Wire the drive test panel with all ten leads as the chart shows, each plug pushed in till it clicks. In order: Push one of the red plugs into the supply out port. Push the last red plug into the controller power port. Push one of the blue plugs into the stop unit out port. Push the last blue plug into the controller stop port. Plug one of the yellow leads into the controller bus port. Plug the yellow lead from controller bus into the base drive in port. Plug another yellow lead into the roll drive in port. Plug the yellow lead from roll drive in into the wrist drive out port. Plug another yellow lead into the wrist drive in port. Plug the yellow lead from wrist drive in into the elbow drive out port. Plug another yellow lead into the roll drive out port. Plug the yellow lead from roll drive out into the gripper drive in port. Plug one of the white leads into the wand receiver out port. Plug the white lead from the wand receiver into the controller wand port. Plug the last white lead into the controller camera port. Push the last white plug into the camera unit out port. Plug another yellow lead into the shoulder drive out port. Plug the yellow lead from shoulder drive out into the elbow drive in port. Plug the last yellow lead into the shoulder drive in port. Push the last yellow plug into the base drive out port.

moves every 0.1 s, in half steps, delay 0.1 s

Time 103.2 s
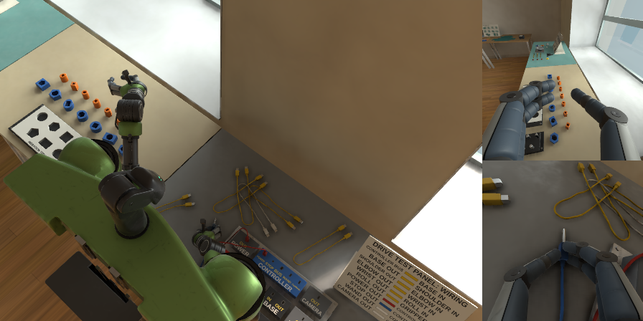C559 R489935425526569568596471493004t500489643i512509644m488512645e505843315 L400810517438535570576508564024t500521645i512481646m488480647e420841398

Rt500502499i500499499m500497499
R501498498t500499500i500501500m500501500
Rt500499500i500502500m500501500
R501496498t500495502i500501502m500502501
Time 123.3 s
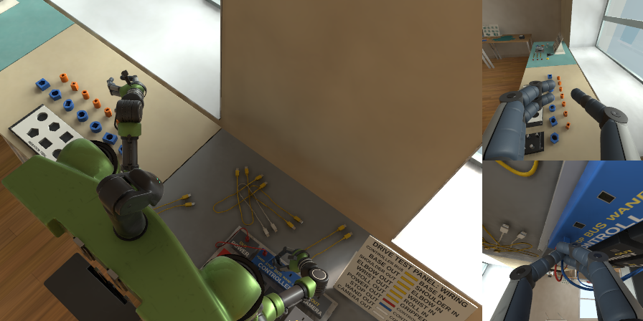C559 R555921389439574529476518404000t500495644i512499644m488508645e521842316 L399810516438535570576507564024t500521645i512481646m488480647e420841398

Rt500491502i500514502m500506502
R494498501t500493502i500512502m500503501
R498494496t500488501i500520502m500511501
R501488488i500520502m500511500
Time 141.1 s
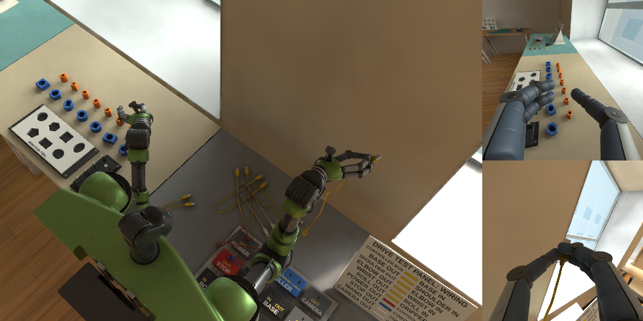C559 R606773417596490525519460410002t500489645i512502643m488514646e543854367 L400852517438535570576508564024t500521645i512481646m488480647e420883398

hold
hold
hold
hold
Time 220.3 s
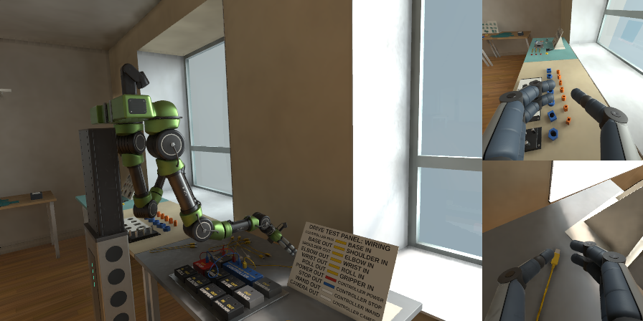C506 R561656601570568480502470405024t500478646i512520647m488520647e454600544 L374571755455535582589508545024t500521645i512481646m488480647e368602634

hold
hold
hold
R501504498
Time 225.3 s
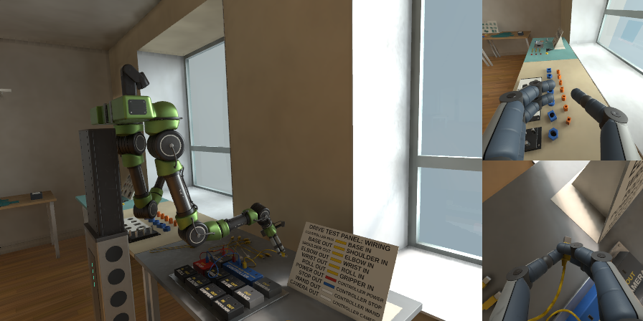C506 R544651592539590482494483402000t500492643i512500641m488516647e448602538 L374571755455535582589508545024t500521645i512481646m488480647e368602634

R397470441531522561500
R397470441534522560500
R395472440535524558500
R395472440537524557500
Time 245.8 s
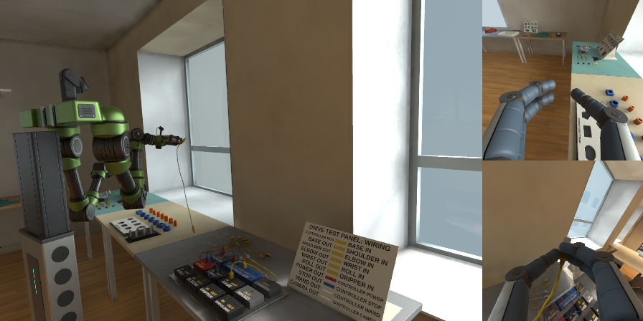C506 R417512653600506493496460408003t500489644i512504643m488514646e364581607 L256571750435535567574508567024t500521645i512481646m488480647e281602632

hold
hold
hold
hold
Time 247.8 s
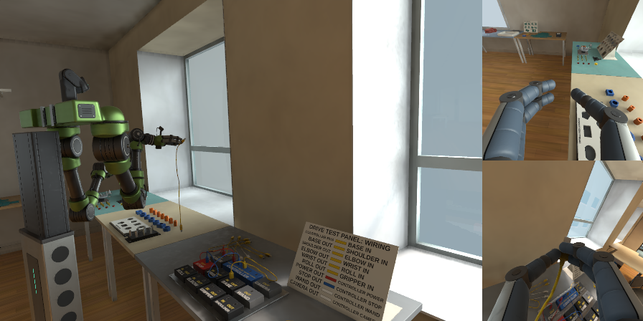C506 R417512653600506493496460408003t500489644i512504643m488514646e364581607 L256571750435535567574508567024t500521645i512481646m488480647e281602632

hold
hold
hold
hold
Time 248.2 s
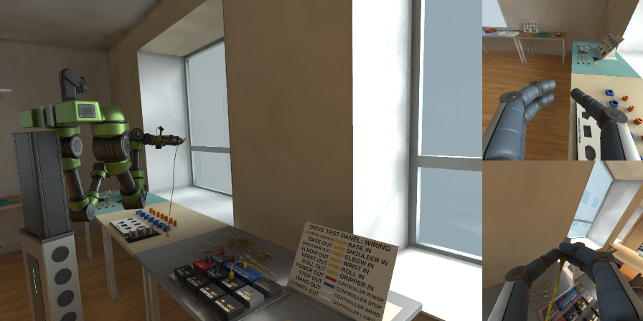C506 R417512653600506493496460408003t500489644i512504643m488514646e364581607 L256571750435535567574508567024t500521645i512481646m488480647e281602632

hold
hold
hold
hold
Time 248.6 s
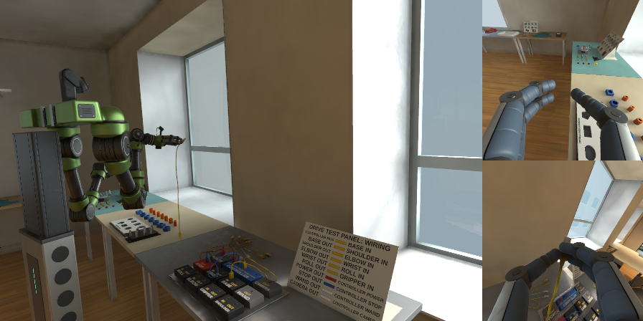C506 R417512653600506493496460408003t500489644i512504643m488514646e364581607 L256571750435535567574508567024t500521645i512481646m488480647e281602632

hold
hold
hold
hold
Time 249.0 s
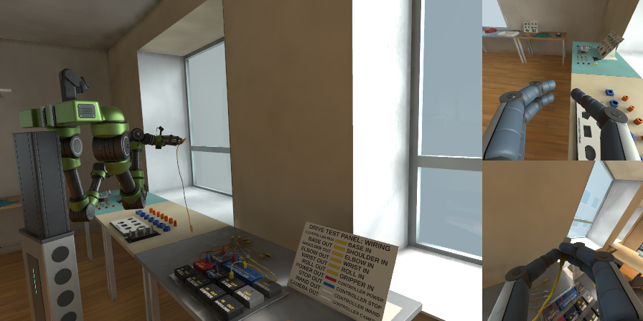C506 R417512653600506493496460408003t500489644i512504643m488514646e364581607 L256571750435535567574508567024t500521645i512481646m488480647e281602632

R502502496503504504500
R505506498504508506500
R510514502510514511500
R514520509514520518500
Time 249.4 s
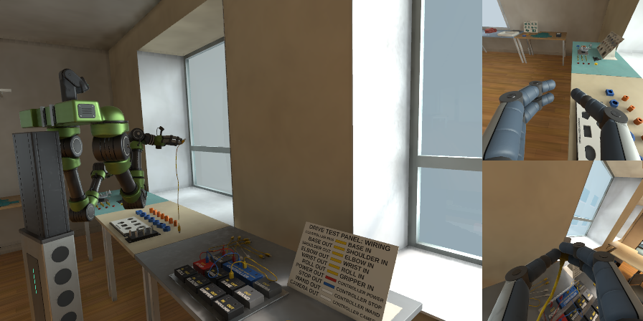C506 R418513653599508491495461408003t500489644i512504643m488514646e364581607 L256571750435535567574508567024t500521645i512481646m488480647e281602632

R518528513520528523500
R524532515525532527500
R526538516529534527500
R526538516532534526500t500509496m500484493
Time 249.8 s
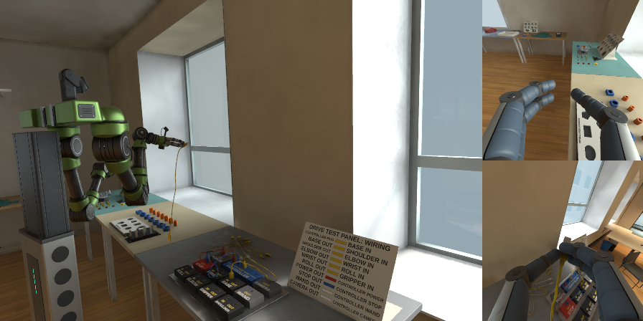C506 R420518655595521479485470406003t500489644i512504643m488514646e366578611 L256571750435535567574508567024t500521645i512481646m488480647e281602632

R526540516533534524500t500512495i500497499m500482492
R524538515535534525500t500509497i500499500m500484493
R525540514536532521500t500512495i500498499m500482492
R525540514537532520500t500509497i500501500m500484493
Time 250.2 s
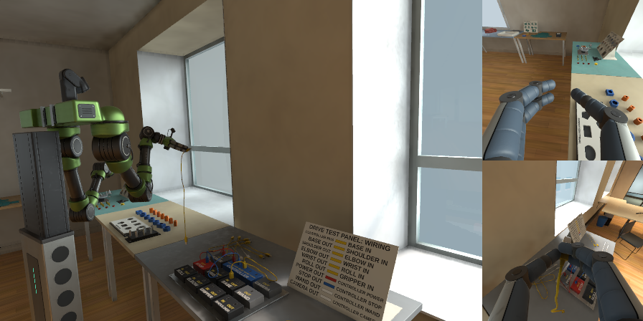C506 R424524658586538467471484406002t500489644i512502643m488514646e370574614 L256571750435535567574508567024t500521645i512481646m488480647e281602632

R525540514536530517500t500508497m500485493
R525540514537528515500i500502501m500485494
R525544507536526512500t500508497
R522552499536522512500
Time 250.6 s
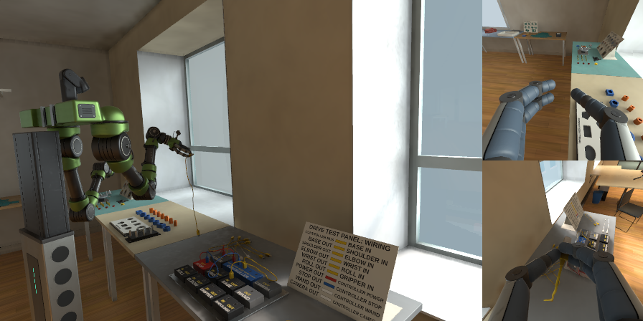C506 R428531661576553462456499410003t500489645i512503643m488514646e374572616 L256571750435535567574508567024t500521645i512481646m488480647e281602632

R519564482533514515500
R516578466531506519500
R515592445527498523500
R511606428524492529500
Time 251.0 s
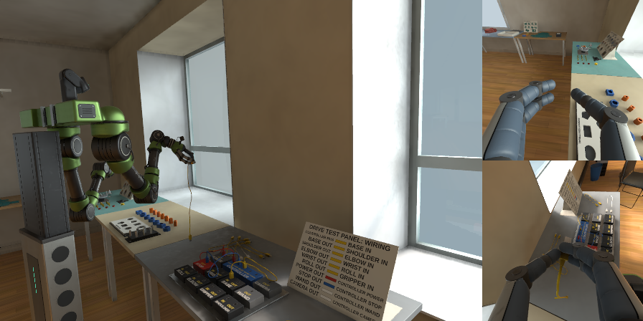C506 R430542659568565467449511415003t500489645i512504643m488514646e377576612 L256571751435535567574508567024t500521645i512481646m488480647e281602632

R509612418522488532500
R507616413522486534500t500509496i500499499m500484493
R507612413523486537500t500512495i500497499m500482492
R505610414523486540500t500515493i500495498m500480491
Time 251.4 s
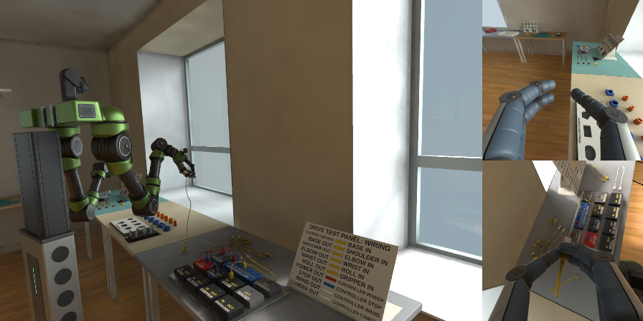C506 R432560647558579480452513413002t500489645i512503643m488514646e381588598 L256571750435535567574508567024t500521645i512481646m488480647e281602632

R504604416526486543500t500517491i500494497m500478489
R501600417528484544500t500519490i500494496m500476488
R501598417529486547500t500521489i500493496m500474486
R499598416529486547500t500515493i500498499m500477489
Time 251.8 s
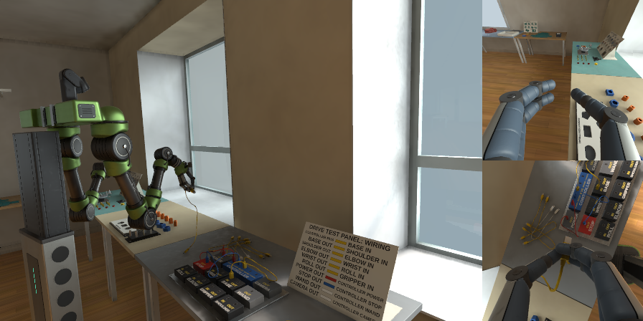C506 R432577635539592496456515411000t500490644i512499640m488515646e383598578 L256571750435535567574508567024t500521645i512481646m488480647e281602632

R499598418531488547500t500508497i500503502m500481492
R498598420531488547500t500505499i500506503m500484493
R498598420531488547500
R498600420531490547500
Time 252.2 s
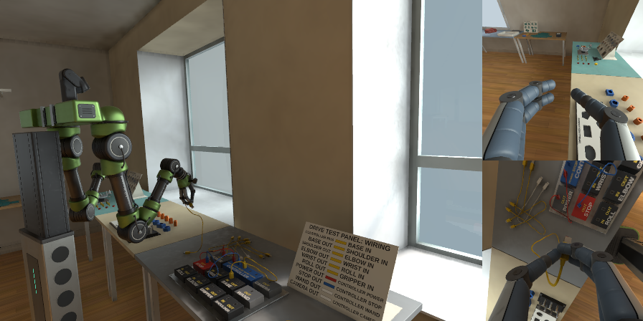C506 R432593623514598513458518411002t500489645i512502642m488514646e379604556 L256571750435535567574508567024t500521645i512481646m488480647e281602632

R498600420533492548500
R497600421534494546500t500508496m500485494
R497600421534494546500
R497602421532496546500t500510496i500499500
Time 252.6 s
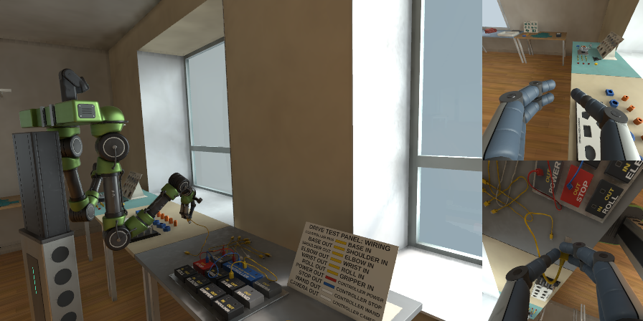C506 R431609611488595530457522412003t500488645i512504643m488514646e367605543 L256571750435535567574508567024t500521645i512481646m488480647e281602632

R499604422531496547500t500512495i500497499m500482493
R498606424530498545500t500515493i500495497m500480491
R498608433526498539500t500517492i500494497m500478490
R497610446522500532500t500519490i500493496m500476488
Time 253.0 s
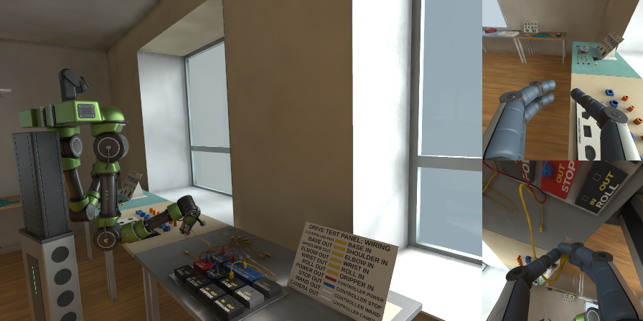C506 R430625600465582545453525416001t500490644i512501641m488514646e360604542 L256571750435535567574508567024t500521645i512481646m488480647e281602632

R496612461516500523500t500521489i500493497m500473487
R497614474508500515500t500520489m500473486
R498608486t500518491i500496498m500474487
R499598493501500503500t500515493i500499500m500476489
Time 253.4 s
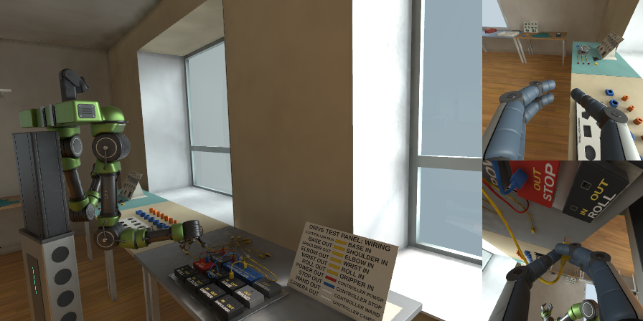C506 R430643594455573551449527418000t500491644i512498640m488515646e360604544 L256571750435535567574508567024t500521645i512481646m488480647e281602632

R499576497t500518491i500497498m500474487
R499554497t500520489i500495497m500472485
R499532497m500472486
Rt500515493i500499499m500475488
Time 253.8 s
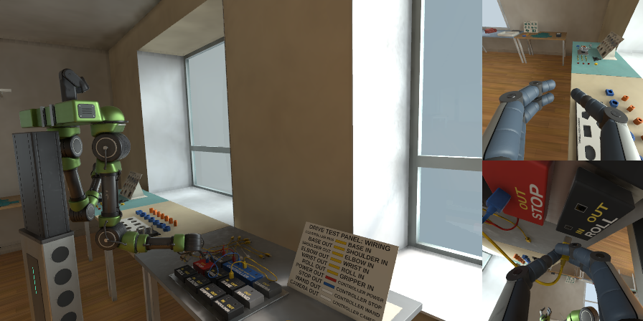C506 R430655593454572552449526418000t500491644i512498640m488515646e361604544 L256571750435535567574508567024t500521645i512481646m488480647e281602632

Rt500509497i500503502m500480491
Rt500505499i500505503m500482493
Rt500506498
Rt500508497m500483493
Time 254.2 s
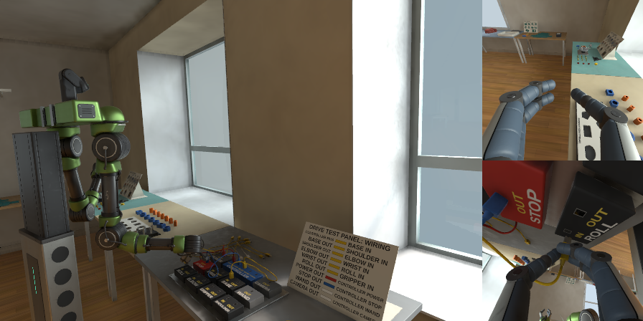C506 R430656593454573552449526418001t500489645i512501642m488514646e362604544 L256571750435535567574508567024t500521645i512481646m488480647e281602632

hold
hold
R498498499
hold
hold
R500498500
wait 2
R502504496501502498500
R505508494501504494500
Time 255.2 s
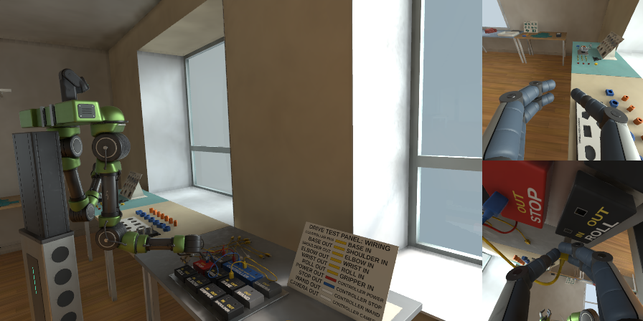C506 R430656594454573552449526418002t500488645i512502643m488514646e362604544 L256571750435535567574508567024t500521645i512481646m488480647e281602632

R509510491500506491500
R509510491500506491500
R504510495
R498510499
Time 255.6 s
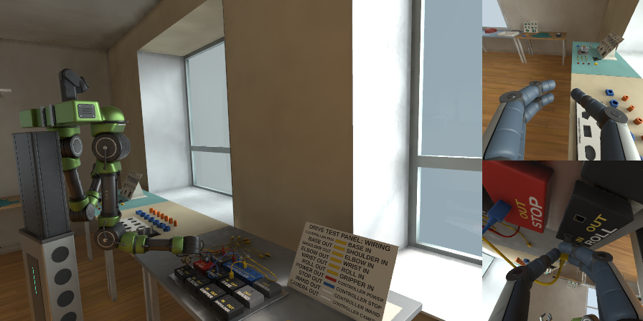C506 R431658593459574553448528419002t500488645i512502643m488514646e361604544 L256571750435535567574508567024t500521645i512481646m488480647e281602632

R494508504
R491506505
R491504505
R492504503
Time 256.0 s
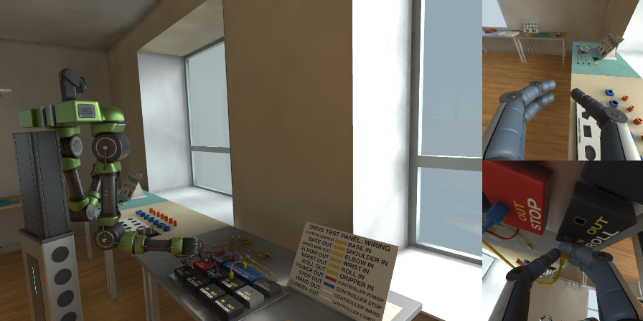C506 R430659593460575553448529420002t500488645i512502643m488514646e360604544 L256571750435535567574508567024t500521645i512481646m488480647e281602632

R495504502
R498504499
R501504498
R502504496
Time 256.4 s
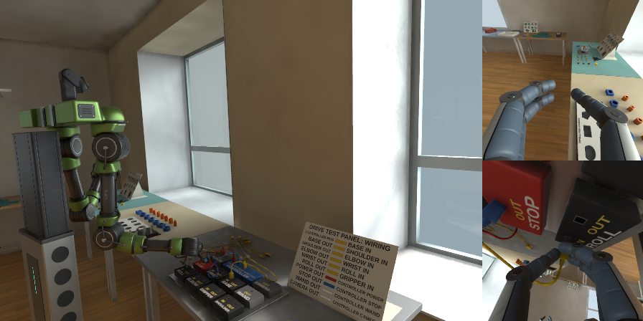C506 R430660594460575553448529420002t500488645i512502643m488514646e359604544 L256571750435535567574508567024t500521645i512481646m488480647e281602632

hold
R501502498
Rt500512495i500498499m500482493
Rt500515493i500496498m500480491
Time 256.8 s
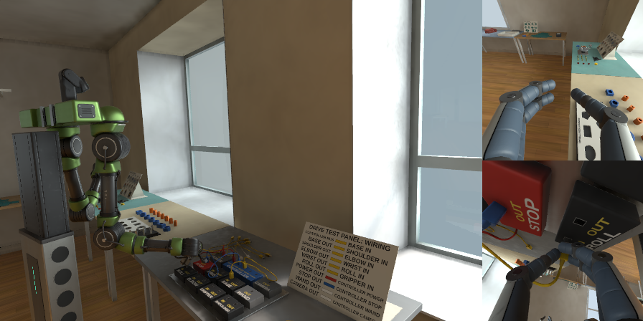C506 R430660594460575553448529420002t500488645i512502643m488514646e360604544 L256571750435535567574508567024t500521645i512481646m488480647e281602632

Rt500518491i500494497m500478490
Rt500520490i500494497m500476489
R499502497t500523487i500492495m500473486
R501510498500498500500t500522488i500494496
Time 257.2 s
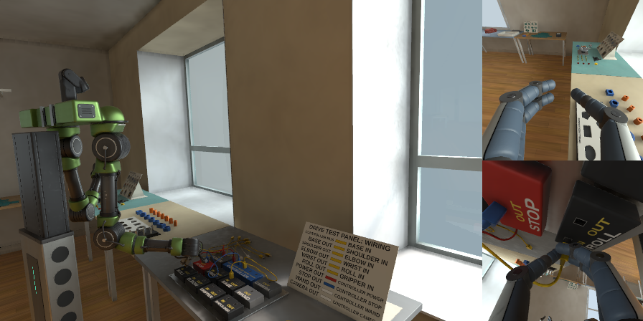C506 R430660594460575553448529420000t500490644i512498641m488514646e360604544 L256571750435535567574508567024t500521645i512481646m488480647e281602632

R500518500500496500500t500522488i500494497m500472486
R500524500500492500500
R499524502500492500500
R500520500
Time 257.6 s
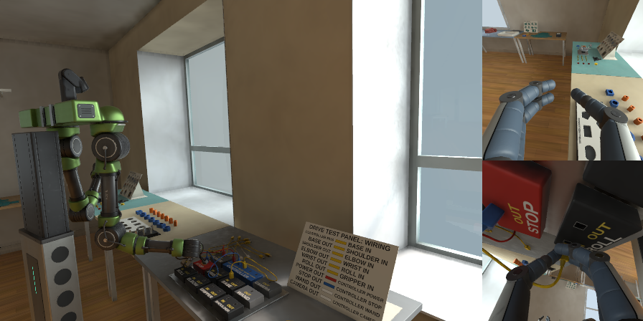C506 R430662594458574552450529419000t500490644i512497640m488514646e361604544 L256571750435535567574508567024t500521645i512481646m488480647e281602632

R497520501
hold
hold
R498514499
hold
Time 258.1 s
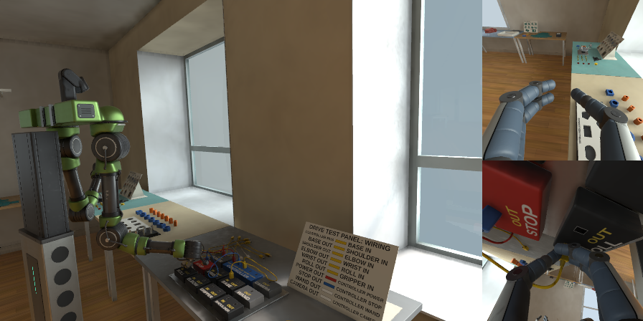C506 R430663594457574552451529418000t500490644i512497640m488514646e363604544 L255571750435535567574508567024t500521645i512481646m488480647e281602632

Rt500524486m500476490
hold
hold
R497506501t500522488m500478491
R499500502499500497500t500510496i500498499m500489497
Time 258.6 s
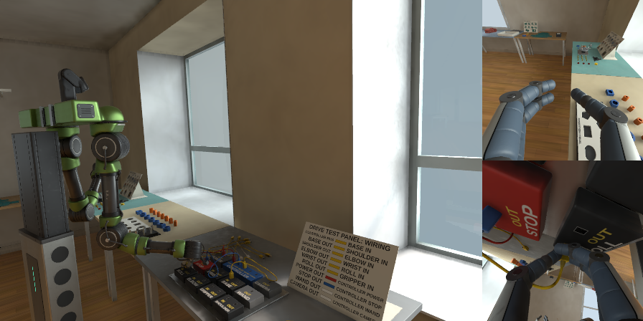C506 R430663594457574552451529418000t500491644i512497640m488514646e363604544 L255571750435535567574508567024t500521645i512481646m488480647e281602632

Rt500499500i500501500m500499500
R500500500m500499500
R502496496t500498500i500502500m500501500 L503508495498498499500
R504486491t500497500i500503500m500502499 L502522492496498500500
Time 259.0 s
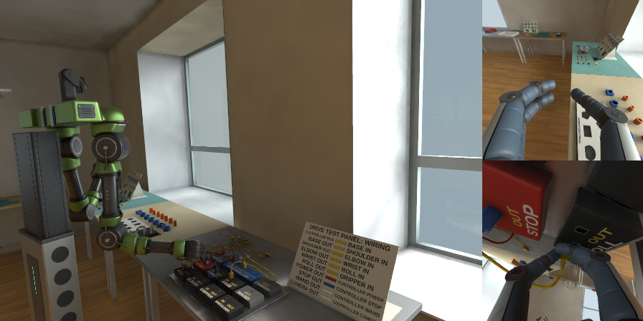C506 R430663594457575551451529418001t500489644i512498641m488517647e362604544 L256571750435535567574508567024t500521645i512481646m488480647e281602632

R510474483t500494500i500509501m500504499 L505548485491494500500
R518462475t500492501i500515504m500505499 L506570478488492501500
R523444469i500516505 L509594471484488501500
R523426469t500496501i500513504m500501500 L509612467482486501500
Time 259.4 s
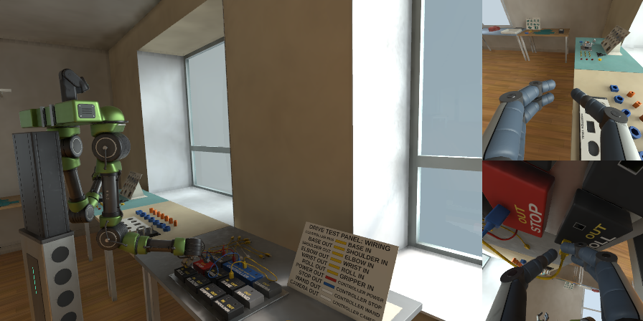C506 R432659592458575551451529418015t500482644i512508643m488521646e363604544 L257579748433538564572511569024t500521645i512481646m488480647e282603629

R522406473498498499500m500498500 L510622465478484499500
R522390477495498496500i500505501m500498500 L511628463478484499500
R531382481489498486500t500499500i500503501 L510628465477484498500
R542380480481496478500 L512628464477484498500
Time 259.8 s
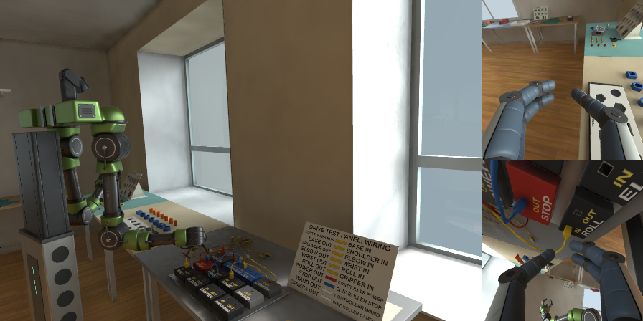C506 R436645588459576550452528417022t500480645i512519646m488520646e364604545 L258598743428545553566519573024t500521645i512481646m488480647e283604622

R559386477472496465500 L510628465477482498500
R574392473465496457500 L512626466477482498500
R586400472460496448500 L511618467479484497500
R591404470457496445500 L509604471482486496500
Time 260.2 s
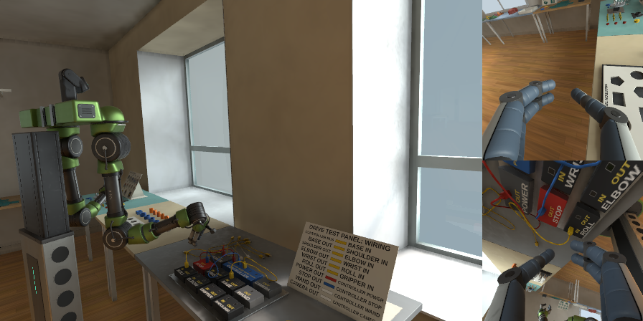C506 R446627584473589537459524412023t500479645i512520646m488520646e369605545 L260618737424551540559528576024t500521645i512481646m488480647e283604618

R594406469456496442500 L505580476486488496500
R595406467457498440500 L504558482490492498500
R593408466457500440500 L501532487
R593410466458500439500 L501516494496498498500
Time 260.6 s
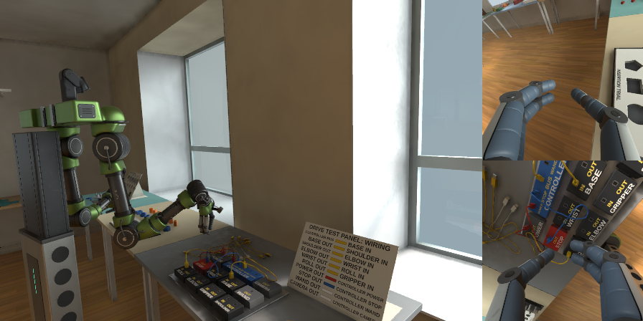C506 R461613579503599514466514407023t500479645i512520646m488520646e379604546 L261631734423555531554533577024t500521645i512481646m488480647e283604618

R592412468458502439500
R592412468461502438500
R592414468461504438500
R590414467461504438500
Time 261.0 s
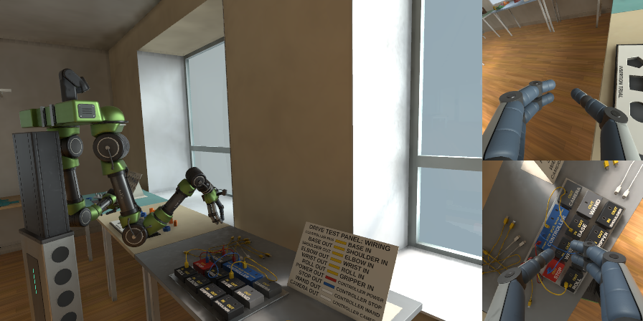C506 R477599573535593492469504405023t500479645i512520646m488520646e387603548 L261633733423556530554533577024t500521645i512481646m488480647e283604618

R591416465463504437500
R590416467463506437500
R593418466466506436500
R592420468466508436500
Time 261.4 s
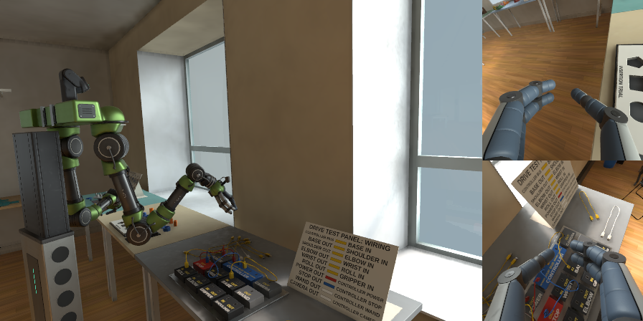C506 R493586568563573474466496406023t500479645i512520646m488520646e390603550 L261633733423556530554533577024t500521645i512481646m488480647e283604618

R585426469469508439500
R575436471473508445500
R559450477478506457500
R541464484486504469500
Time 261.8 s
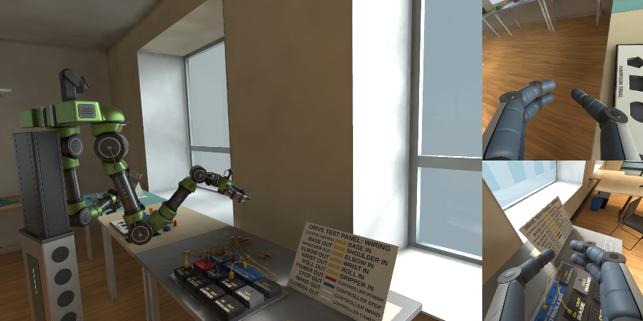C506 R507574563580545461460492409023t500479645i512520646m488520646e391602550 L261633733423556530554533577024t500521645i512481646m488480647e283604618

R524478491491504481500
hold
R504496497
hold
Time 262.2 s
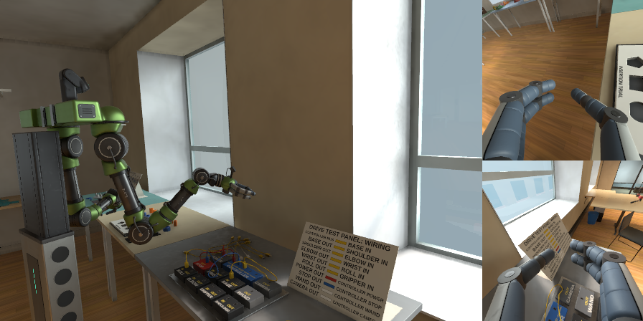C506 R511570561584534457457492410023t500479645i512520646m488520646e391602551 L261632733423556530554533577024t500521645i512481646m488480647e283604618

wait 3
L498500499
L497500501
hold
L497500501
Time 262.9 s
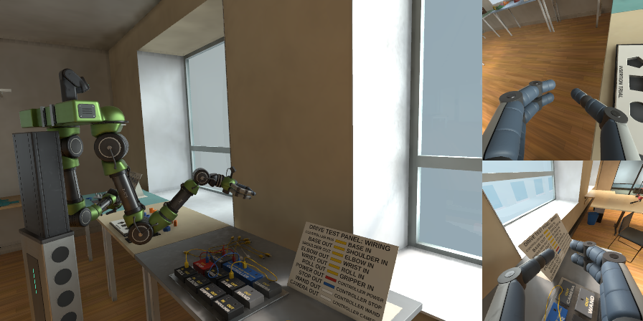C506 R511570561584534457457492410023t500479645i512520646m488520646e391602551 L261633734423556530554533577024t500521645i512481646m488480647e283604618

hold
hold
B500498500
B501494498
B501486496
